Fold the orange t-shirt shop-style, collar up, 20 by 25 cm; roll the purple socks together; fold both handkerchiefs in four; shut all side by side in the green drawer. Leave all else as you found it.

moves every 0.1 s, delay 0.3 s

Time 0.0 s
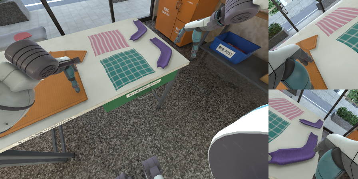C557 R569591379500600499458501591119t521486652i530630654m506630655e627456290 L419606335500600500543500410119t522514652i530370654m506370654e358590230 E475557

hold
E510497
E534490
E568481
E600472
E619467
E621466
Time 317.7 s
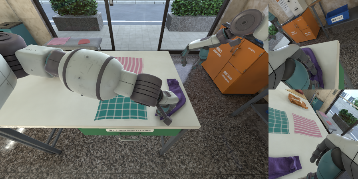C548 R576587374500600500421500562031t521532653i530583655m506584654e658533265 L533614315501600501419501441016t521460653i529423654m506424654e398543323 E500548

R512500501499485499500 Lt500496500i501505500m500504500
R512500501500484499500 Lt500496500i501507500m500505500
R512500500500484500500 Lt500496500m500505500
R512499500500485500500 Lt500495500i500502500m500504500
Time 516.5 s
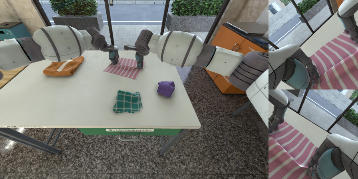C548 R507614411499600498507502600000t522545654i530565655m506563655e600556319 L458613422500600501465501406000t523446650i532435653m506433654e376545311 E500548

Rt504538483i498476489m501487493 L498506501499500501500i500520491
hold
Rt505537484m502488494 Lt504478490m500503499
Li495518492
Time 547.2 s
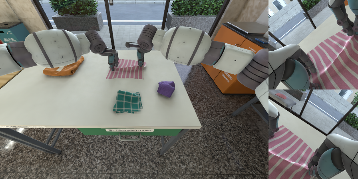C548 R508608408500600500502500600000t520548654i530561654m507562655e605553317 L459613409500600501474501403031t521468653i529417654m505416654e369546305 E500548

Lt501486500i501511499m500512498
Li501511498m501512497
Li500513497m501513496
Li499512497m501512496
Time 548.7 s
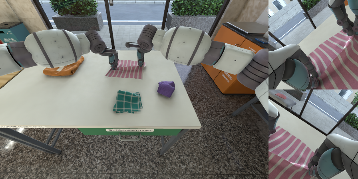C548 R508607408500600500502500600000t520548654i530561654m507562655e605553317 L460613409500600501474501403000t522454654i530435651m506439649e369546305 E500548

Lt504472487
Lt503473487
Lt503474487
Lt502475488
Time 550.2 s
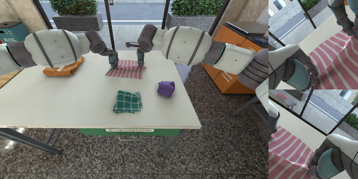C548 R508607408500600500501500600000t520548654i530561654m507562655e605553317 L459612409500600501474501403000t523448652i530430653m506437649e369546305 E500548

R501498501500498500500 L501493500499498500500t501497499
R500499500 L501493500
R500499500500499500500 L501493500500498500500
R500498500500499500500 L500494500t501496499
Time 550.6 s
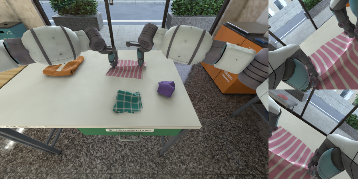C548 R508606408500600500500500600000t520548654i530561654m507562655e606552317 L459609409500600501475501403000t523451652i530432653m506438649e369543305 E500548

L500494500500499500500
R500499500500499500500 L500495500
L501497500500499500500
L500499500
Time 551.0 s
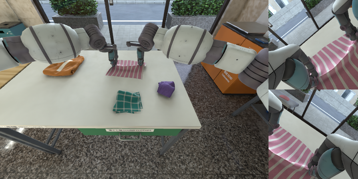C548 R508606408500600500498500600000t520548654i530561654m507562655e606552316 L460607409500600500478500402000t523452653i530433652m506439649e369543305 E500548

hold
hold
hold
R500497500 L500497500
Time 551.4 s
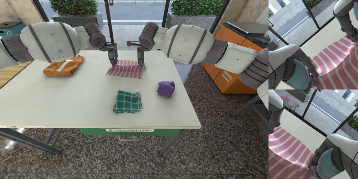C548 R509606408500600500497500600000t520548654i530561654m507562655e606552316 L460605409500600500479500402000t523452653i530433652m506439649e369542305 E500548

R500493499500499500500 L500493500
R500489499 L500489499
R500488499500499500500 L500488498
R500486499500499500500 L500486499500499500500
R500485500500498500500e501490501 L500485500
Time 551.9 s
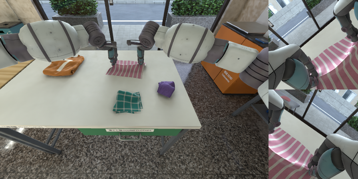C548 R509604408500600500496500600000t520548654i530561654m507562655e606552316 L460603409500600500479500402000t523452653i530433652m506439649e369541305 E500548

R500485500 L500484499e501490501
R500485499500499500500 L500485498
R500486498500499500500 L500485498
R500486498500498500500 L499486498500499500500
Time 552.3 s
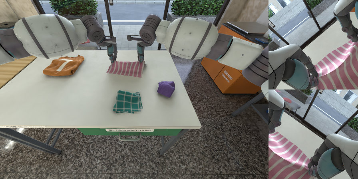C548 R509597408500600500494500600000t520548654i530561654m507562655e607549316 L460597408500600500480500402000t523452653i530433652m506439649e369539305 E500548

R500485498 L499485498
R500485496500498500500 L500486496
R500487494 L500487494
R501488493500499500500 L500488493
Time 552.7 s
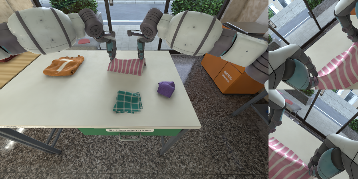C548 R509592407500600500492500600000t520548654i530561654m507562655e608546316 L459591408500600500481500402000t523452653i530433652m506439649e368536305 E500548

R501488492499499500500 L499488492499499500500e498491498
R500488492499498500500 L499488492
R499488492500498500500 L500487491
R500488491500498500500 L500489490
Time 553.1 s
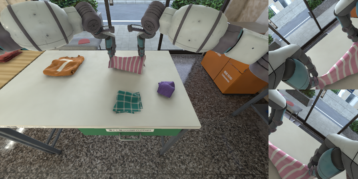C548 R509586404500600500490500599000t520548654i530561654m507562655e609544316 L460586405500600500481500402000t523452653i530433652m506439649e367534304 E500548

R500489490 L500489490
R500491489499499500500e506492497 L500490489500499500500
R500494488499499500500 L500492488
R500495487499499499500 L499495487499500501500
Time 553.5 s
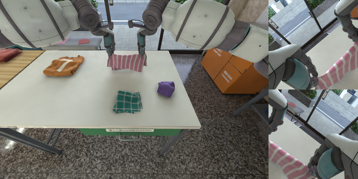C548 R509581401500600500487500599000t520548654i530561654m507562655e611542315 L459581401500600500482500402000t523452653i530433652m506439649e365532302 E500548

R499497486499499499500 L500497486
R500498486499499500500 L500498486498500500500e495495495
R500499486498499500500 L500499486e495495495
R500499486 L499499486498500500500
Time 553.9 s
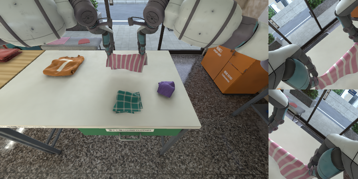C548 R509578395500600499486501599000t520548654i530561654m507562655e613539314 L459577395499600500482500402000t523452653i530433652m506439649e363530300 E500548

R500500485499499500500 L499500485
R500500486499499500500 L499499485499500500500
R500500486 L501499485499500500500
R500499486498499500500e504496497 L500499486498500501500
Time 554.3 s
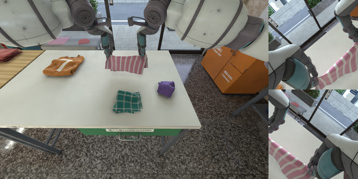C548 R508577389500600498485502599000t520548654i530561654m507562655e615539312 L459577389500600497482497402000t523452653i530433652m506439649e361528298 E500548

R500499487 L500500487
R500499489 L500500489499500500500
R500501490499499499500 L500501490
R500500493 L499499493499500500500
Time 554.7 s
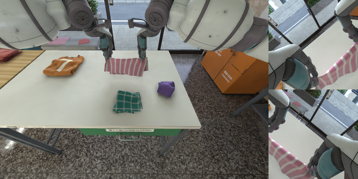C548 R509578383500600496483504599000t520548654i530561654m507562655e617539311 L459577383499600496482496402000t523452653i530433652m506439649e359529295 E500548

R500500497499500500500
R500500499 L500500499
hold
hold
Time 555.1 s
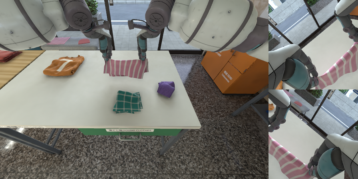C548 R509578379501600495482505598000t520548654i530561654m507562655e618539310 L459577379499600495482495402000t523452653i530433652m506439649e357529294 E500548

hold
hold
hold
hold
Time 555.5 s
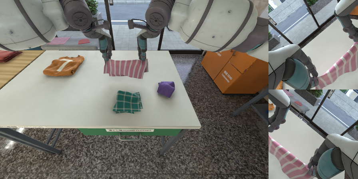C548 R508578379501600495483505598000t520548654i530561654m507562655e618539310 L459577379499600495482495402000t523452653i530433652m506439649e357529294 E500548

hold
hold
hold
hold
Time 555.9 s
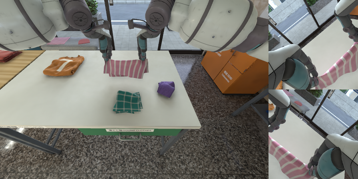C548 R509578379501600495483505598000t520548654i530561654m507562655e618539310 L459577379499600495482495402000t523452653i530433652m506439649e357529294 E500548

hold
hold
hold
R500501497 L500501497
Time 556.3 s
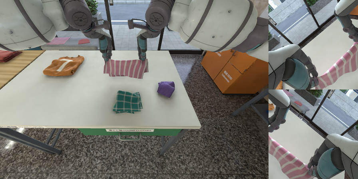C548 R509578379501600495483505598000t520548654i530561654m507562655e618539310 L459577379499600495482495402000t523452653i530433652m506439649e357529294 E500548

R500502493499500500500 L500502493499500500500
R500503489498500499500 L500503489498500500500
R500503488498500499500 L500503488498500501500
R500505487497500500500 L500505488497500501500
R500507488496500500500 L500507488496500501500e499499499
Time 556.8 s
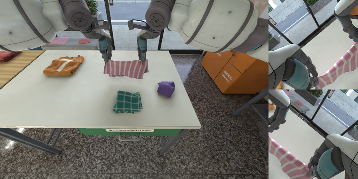C548 R509578377501600494483506598000t520548654i530561654m507562655e619539310 L459577378499600494482494402000t523452653i530433652m506439649e357529293 E500548

R500510494495500499500e498500502 L500510494495500501500e501499500
R499513502494500498500e495500504 L500512501494500501500e505500505
R499514507494500499500 L500514507493500501500
R500515509494500499500 L500515509494500501500
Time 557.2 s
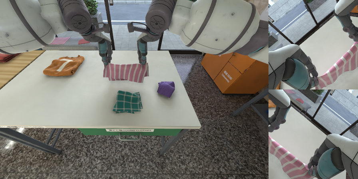C548 R509580372501599490483510598000t520548654i530561654m507562655e619540309 L459579372498599490482490402000t523452653i530433652m506439649e356529293 E500548

R500514509494500499500 L501514509495500501500
R500513509495500499500 L500513509495500501500
R500512510495500499500 L500512510495500501500
R500511512496500499500 L500512511496500501500
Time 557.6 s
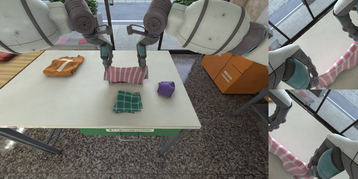C548 R509586373503598481483519597000t520548654i530561654m507562655e617541311 L459585373497598481483481403000t523452653i530433652m506439649e359530296 E500548

R500511513496500499500 L500511512496500501500
R500511512496500500500 L500511513496500501500
R500511512497500500500 L501510513497500501500
R500510512497500499500 L501510512497500500500e508501507
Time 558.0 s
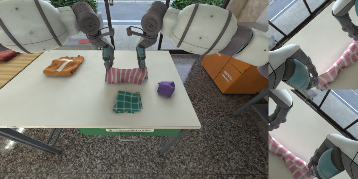C548 R509591377505596474484527595000t519548654i530561654m507562655e613543314 L459590377495596474483474405000t523452653i530433652m506439649e363532300 E500548

R499510512497500499500e490500506 L501510512497500500500
R500510512496500499500 L499510512497500501500
R500510512496500499500 L500511512496500501500
R500511513497500500500 L500510513497500501500
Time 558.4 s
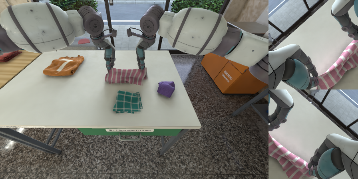C548 R508595382505595468484532593000t519548654i530561654m507563655e609545316 L459595382494595468483468407000t523452653i530433652m506439649e367533304 E500548

R500511513497500500500 L500510513497500501500
R500509513497500499500 L501509512497500501500
R500508513497500499500 L500509513497500501500
R500508514 L499509514497500500500
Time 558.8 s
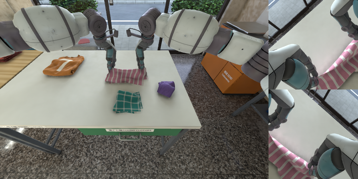C548 R508600387506593463484538591000t519549654i530561654m507563656e604546318 L459599388493593463484463409000t523452653i530433652m506439649e372535307 E500548

R500508514498500500500 L500508514498500500500
R500508514497499500500 L501507514498500501500e513500508
R500508514497500499500 L501507514498500501500e514500509
R500508514498500499500 L500507514498500501500e514502509
